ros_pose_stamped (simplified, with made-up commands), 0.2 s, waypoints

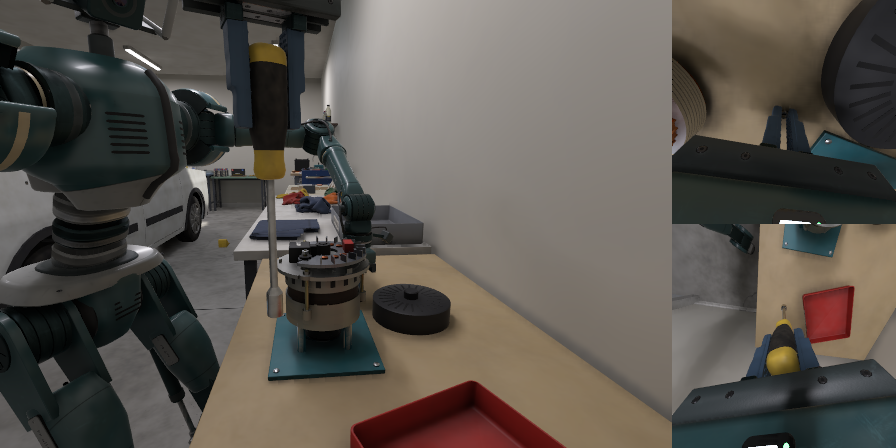R 468 -261 363, 0 2 -100, 75 66 1, 29. L 464 201 12, 0 0 -100, 51 -86 0, 9. Base. Camera 588 -521 327, -23 95 -19, 97 24 0
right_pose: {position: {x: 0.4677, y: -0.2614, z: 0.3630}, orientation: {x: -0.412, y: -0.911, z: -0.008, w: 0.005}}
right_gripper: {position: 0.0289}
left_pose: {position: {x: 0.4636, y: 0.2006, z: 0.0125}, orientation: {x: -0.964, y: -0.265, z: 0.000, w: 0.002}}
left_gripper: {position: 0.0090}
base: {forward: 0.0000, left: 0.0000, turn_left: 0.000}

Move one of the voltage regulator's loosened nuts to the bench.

right_pose: {position: {x: 0.4677, y: -0.2613, z: 0.3633}, orientation: {x: -0.412, y: -0.911, z: -0.008, w: 0.005}}
right_gripper: {position: 0.0000}
left_pose: {position: {x: 0.4630, y: 0.2005, z: 0.0131}, orientation: {x: -0.964, y: -0.266, z: -0.002, w: 0.000}}
left_gripper: {position: 0.0170}
base: {forward: -0.0005, left: -0.0003, turn_left: 0.000}
